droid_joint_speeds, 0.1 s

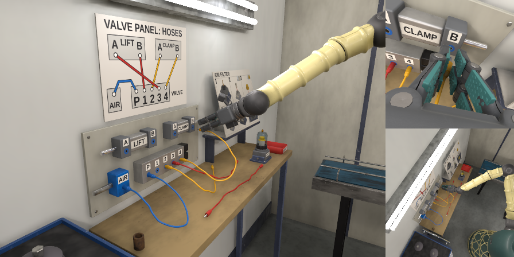R joints 144 45 22 113 30 36 110, 875 -362 239, 89 -5 -45, -6 -100 -1, 11. Torso joints 629. Camera 382 558 485, 50 -83 -24, -86 -51 0

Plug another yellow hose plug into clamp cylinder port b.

[-0.05, 0.00, 0.03, -0.02, -0.04, 0.02, 0.03, 1.00, 0.000]
